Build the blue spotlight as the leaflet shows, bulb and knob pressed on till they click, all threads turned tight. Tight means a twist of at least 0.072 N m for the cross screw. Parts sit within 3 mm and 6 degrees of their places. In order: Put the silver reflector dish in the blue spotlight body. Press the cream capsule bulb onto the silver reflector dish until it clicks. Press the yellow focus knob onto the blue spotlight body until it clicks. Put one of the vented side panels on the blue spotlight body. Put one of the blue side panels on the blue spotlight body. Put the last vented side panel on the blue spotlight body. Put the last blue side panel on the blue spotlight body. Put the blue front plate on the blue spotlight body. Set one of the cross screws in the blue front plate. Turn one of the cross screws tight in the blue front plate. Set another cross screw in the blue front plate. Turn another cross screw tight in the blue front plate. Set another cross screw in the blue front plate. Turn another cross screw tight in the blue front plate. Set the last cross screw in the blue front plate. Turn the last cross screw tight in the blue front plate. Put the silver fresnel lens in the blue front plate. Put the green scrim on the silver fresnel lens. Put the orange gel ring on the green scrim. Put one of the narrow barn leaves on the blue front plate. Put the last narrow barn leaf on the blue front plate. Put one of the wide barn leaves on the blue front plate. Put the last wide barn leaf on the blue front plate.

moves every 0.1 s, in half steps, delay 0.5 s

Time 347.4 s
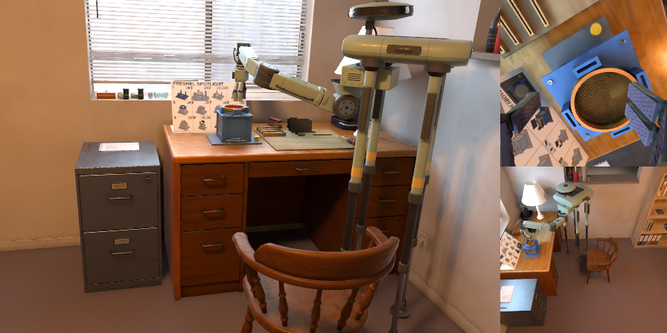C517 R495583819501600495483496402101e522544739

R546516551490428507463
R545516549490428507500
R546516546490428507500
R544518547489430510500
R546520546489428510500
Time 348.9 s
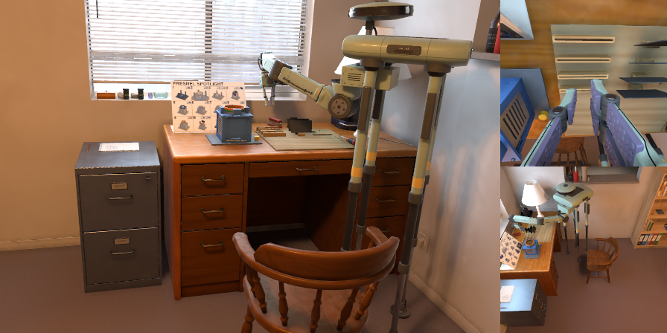C517 R532594859512596476596494527018e540544786

R548528536482430514500
R549528535481430512500
R549528531481434512500
R549528527481442512500
R546524519485456510500
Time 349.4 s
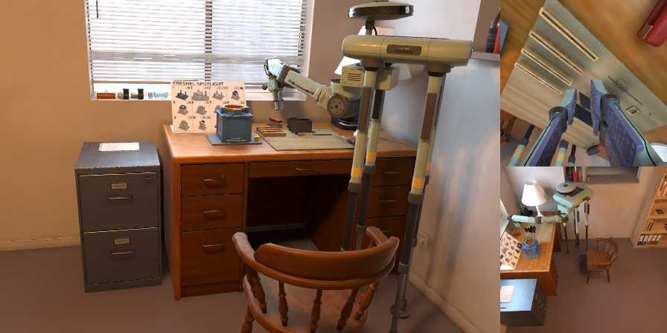C517 R545601870519594472558512581018e551550800

R539520511489468505500
R521510505495482503500
R505504502
hold
hold
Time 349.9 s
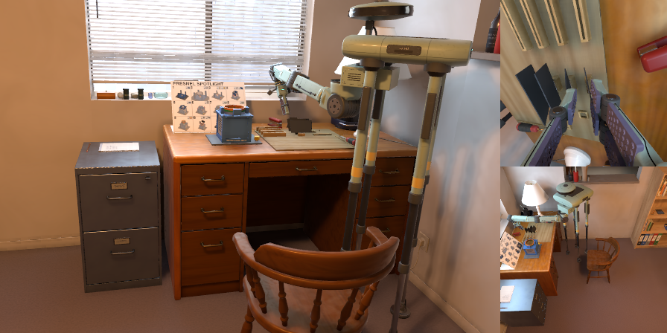C517 R558608880527592470496532595018e565558811

R505520493
R512538485
R513544482
R512538485
R507522492
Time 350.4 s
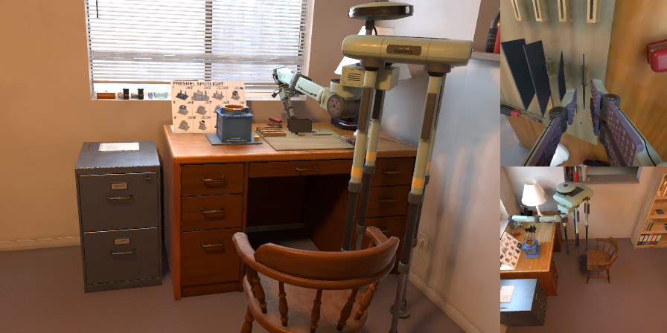C517 R565612882529591470476538589018e567560813

hold
hold
R500500500500500500482
hold
hold
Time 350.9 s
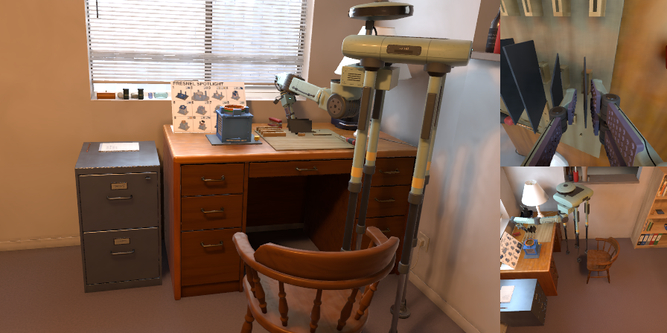C517 R568621878529591470476538590018e558560807

hold
hold
hold
hold
hold
hold
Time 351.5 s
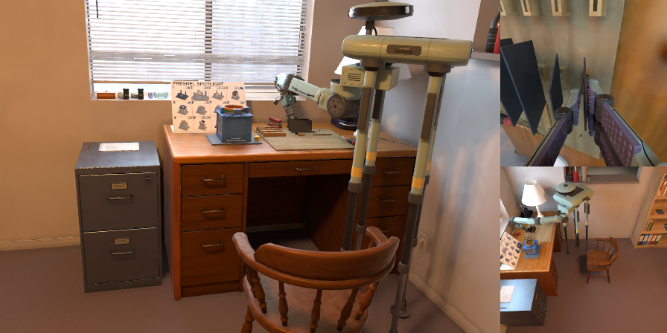C517 R568621878529591470476538590004e557561807

hold
R500486500
R500470500
R501464502
R497464499500498500500
R479462497500490500500
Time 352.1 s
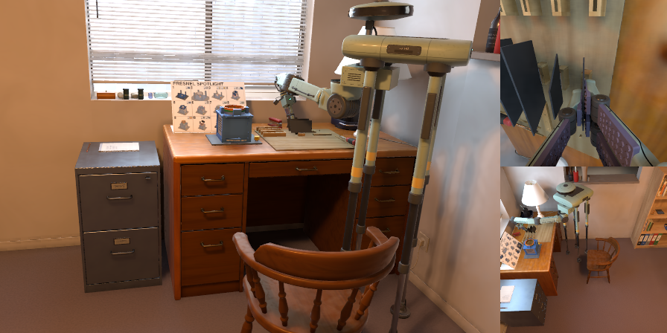C517 R568621878529591470476538590001e557561807

R456458493501482502500
R435452483503472501500
R425452475503466501500e453464456
R420452471501462502500
R421454468499462503500
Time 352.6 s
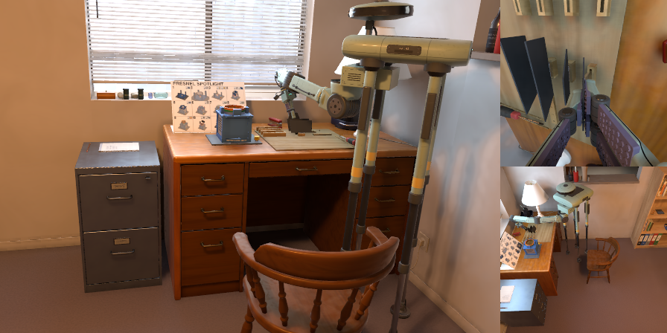C517 R567613878530591470475537589001e558557807

R422454461501462502500
R422456457501462502500
R422458452501464502500
R423460449499462503500
R426462448500462500500
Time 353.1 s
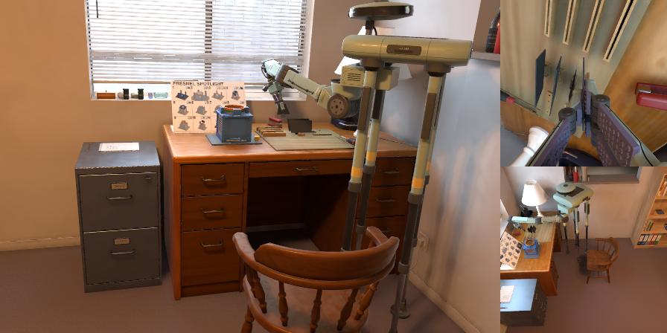C517 R550602873535592480452535580001e548549797

R425462446500462500500
R426464443500464500500
R425464437500462500500
R426466434500462500500
R425468432500464500500
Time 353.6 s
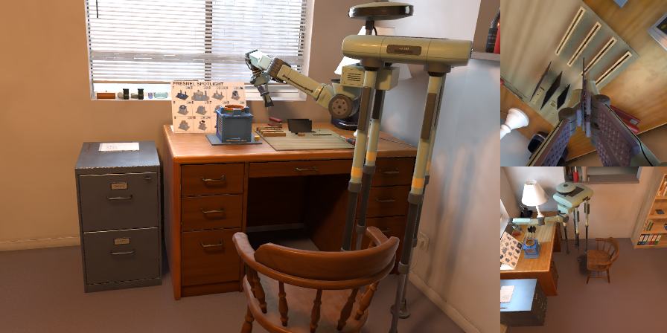C517 R529590861537593494426534558001e537541780

R424472429499462498500
R425474428501464497500
R424478424501464497500
R425480424501464497500
R424486422501466497500
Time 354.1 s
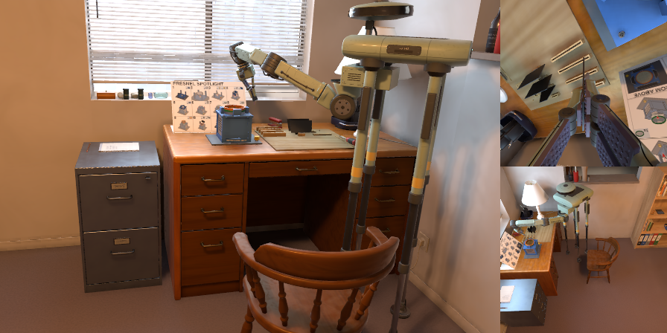C517 R506579842536593510409533524001e530535761

R423492423501470497500
R424502426501474497500
R433512438501482497500
R444522452500488500500
R460524471
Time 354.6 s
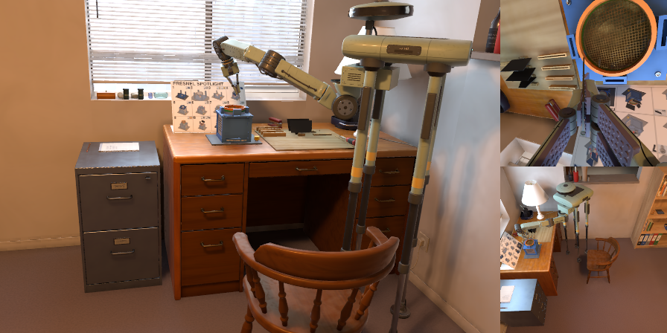C517 R486573822533592523407535492001e527532745

R482516487498498501500
R494506496
R500500500
hold
hold
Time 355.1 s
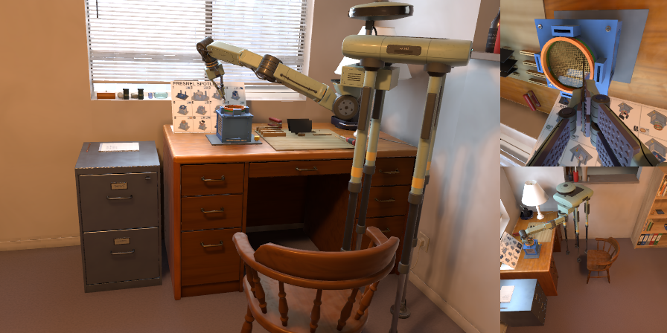C517 R468575805530591530411538475001e525536738

R500504500
R500508500
R500510500
R500510500
R500510500
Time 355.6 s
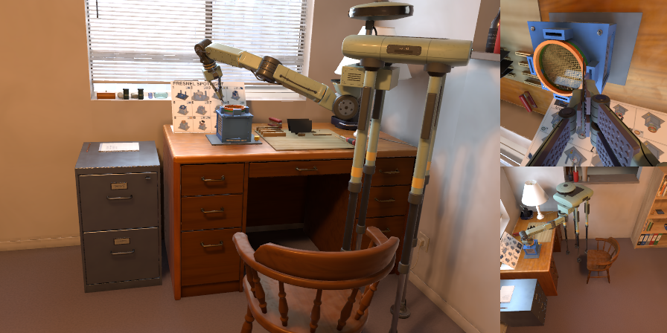C517 R467576804529591529411537475001e524538739

R500510500
R500510500
R500512500
R500512500
R499510498
